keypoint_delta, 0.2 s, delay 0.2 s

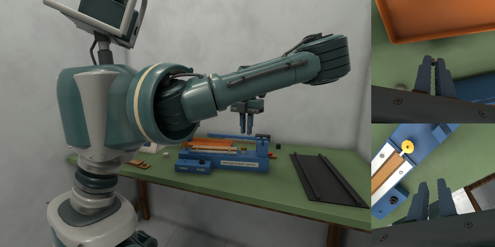R 220 205 697, 0 100 0, 70 0 -71, 15. L 4 317 972, -1 100 0, 70 0 -71, 8. Base. Camera 391, -1 23 97, 100 6 0

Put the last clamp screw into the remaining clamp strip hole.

R501501500 L504491488494500506504500494
